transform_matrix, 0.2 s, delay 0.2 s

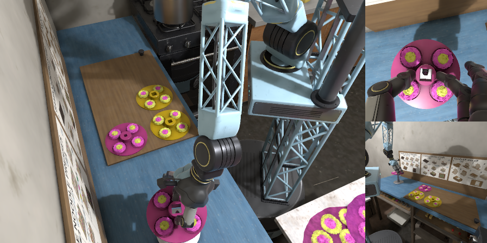R 365 576 180, 32 10 -94, 29 -96 0, 43, tips 0 -35 176, 30 95 176, 0 32 178, -30 95 176. Base. Camera 294 915 947, 11 -66 -75, -99 -15 -1
matrix: 0.903 0.285 0.321 0.365 0.267 -0.958 0.100 0.576 0.336 -0.004 -0.942 0.180; gripper: 0.043; thumb: 0.000 -0.035 0.176; index: 0.030 0.095 0.176; middle: 0.000 0.032 0.178; ring: -0.030 0.095 0.176
base: 0.000 0.000 0.000

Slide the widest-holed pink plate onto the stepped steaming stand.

matrix: 0.903 0.286 0.322 0.364 0.268 -0.958 0.101 0.576 0.337 -0.006 -0.941 0.130; gripper: 0.029; thumb: 0.000 -0.029 0.175; middle: 0.000 0.024 0.176
